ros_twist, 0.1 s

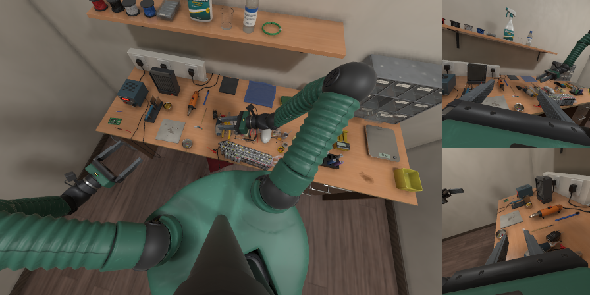R 454 -163 164, 51 73 -46, 80 -60 -7, 40. L 412 270 254, 53 -84 -12, -85 -53 -3, 110. Base. Camera 85 -19 839, 34 -13 -93, -35 -94 0

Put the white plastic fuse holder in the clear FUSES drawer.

right_twist: {linear: {x: 0.125, y: 0.107, z: -0.044}, angular: {x: -0.59, y: 0.21, z: 0.34}}
right_gripper: {position: 0.040}
left_twist: {linear: {x: 0.000, y: 0.000, z: 0.000}, angular: {x: 0.00, y: 0.00, z: 0.00}}
left_gripper: {position: 0.110}
cmd_vel: {linear: {x: 0.000, y: 0.000}, angular: {z: 0.00}}
